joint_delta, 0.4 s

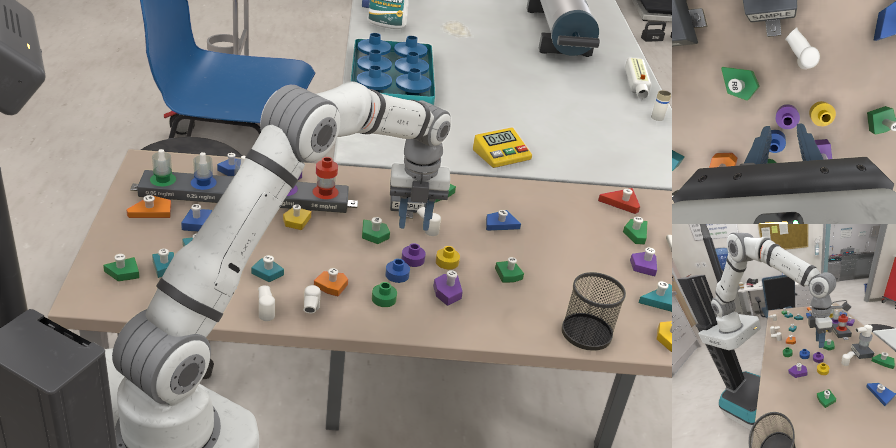R joints 9 40 77 0 63 -38, 689 -96 91, 1 1 -100, 48 -88 0, 36. Torso joints 555. Base. Camera -646 -695 1109, 70 41 -58, 54 -84 5

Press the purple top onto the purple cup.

R507504507498490494500 B500500500
